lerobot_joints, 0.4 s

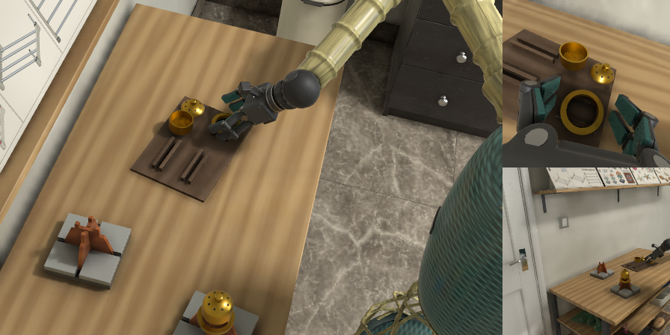R joints 107 50 59 127 39 59 89, 739 -156 45, 71 10 -70, 14 -99 0, 92. Torso joints 478. Base. Camera 299 1097 1473, 17 -62 -77, -91 -40 11
{"j1.pos": 107.4, "j2.pos": 50.1, "j3.pos": 59.1, "j4.pos": 127.0, "j5.pos": 38.7, "j6.pos": 59.1, "j7.pos": 89.3, "grip.pos": 82, "t1.pos": 478.1, "forward.pos": 0.0, "left.pos": 0.0, "turn_left.pos": 0.0}

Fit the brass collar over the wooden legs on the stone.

{"j1.pos": 107.0, "j2.pos": 50.0, "j3.pos": 59.3, "j4.pos": 126.9, "j5.pos": 38.2, "j6.pos": 59.4, "j7.pos": 89.2, "grip.pos": 80, "t1.pos": 478.1, "forward.pos": 0.2, "left.pos": 0.0, "turn_left.pos": 0.0}
